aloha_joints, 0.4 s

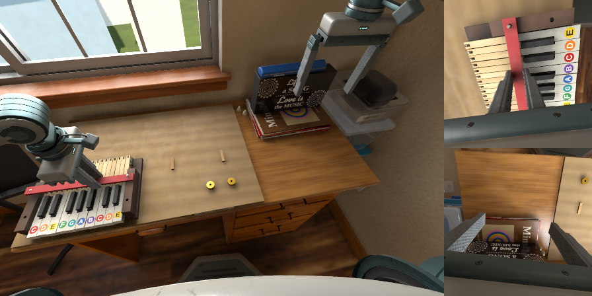R joints 109 55 -88 112 -73 102 -121, 527 -309 281, 0 0 -100, 0 100 0, 128. L joints 97 70 -103 140 -98 85 -13, 411 339 89, 6 5 -100, -99 -10 -7, 21. Torso joints 647. Base. Camera 129 -6 574, 61 -5 -79, -8 -100 0
[1.691, 1.214, -1.802, 2.448, -1.716, 1.491, -0.228, 0.16, 1.903, 0.962, -1.536, 1.952, -1.276, 1.781, -2.117, 1.00, 0.647, 0.000, 0.000, 0.000]

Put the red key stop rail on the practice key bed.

[1.678, 1.228, -1.798, 2.397, -1.657, 1.458, -0.297, 0.10, 1.903, 0.963, -1.536, 1.952, -1.276, 1.781, -2.117, 1.00, 0.647, 0.000, 0.000, 0.000]
